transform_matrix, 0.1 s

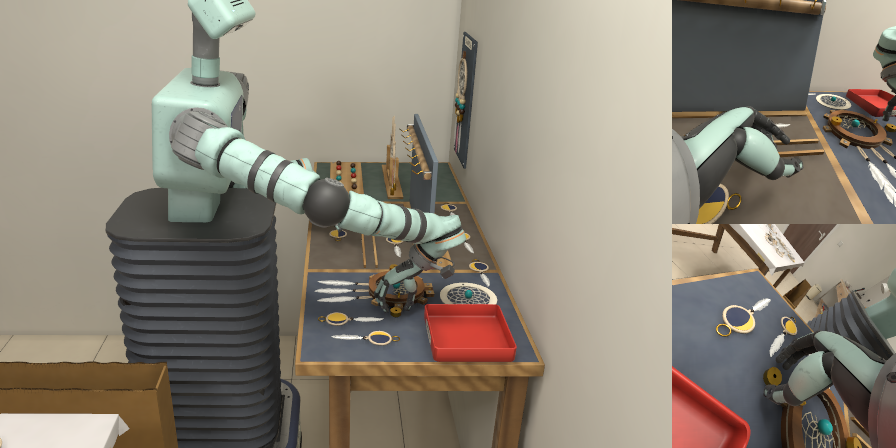R 475 -291 26, 0 -1 -100, -100 2 0, 33, tips 12 16 104, 20 62 105, 5 62 105. L 368 15 75, 18 -72 -67, -97 -24 0, 15, tips 13 -20 104, 13 -58 105, 5 -36 62. Base. Camera 345 -1509 798, 0 91 -42, 100 0 0
right matrix: -0.017 -1.000 0.001 0.475 -1.000 0.017 -0.006 -0.291 0.006 -0.001 -1.000 0.026; gripper: 0.033; thumb: 0.012 0.016 0.104; index: 0.020 0.062 0.105; middle: 0.005 0.062 0.105
left matrix: 0.160 -0.970 0.183 0.368 -0.648 -0.243 -0.722 0.015 0.744 -0.003 -0.668 0.075; gripper: 0.015; thumb: 0.013 -0.020 0.104; index: 0.013 -0.058 0.105; middle: 0.005 -0.036 0.062
base: 0.000 0.000 0.000

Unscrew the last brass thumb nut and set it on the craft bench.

right matrix: -0.300 -0.954 -0.002 0.475 -0.954 0.300 -0.006 -0.292 0.006 0.000 -1.000 0.040; thumb: 0.013 0.016 0.104; middle: 0.006 0.063 0.105
left matrix: 0.159 -0.970 0.184 0.369 -0.648 -0.243 -0.722 0.015 0.745 -0.005 -0.667 0.075; index: 0.013 -0.059 0.105
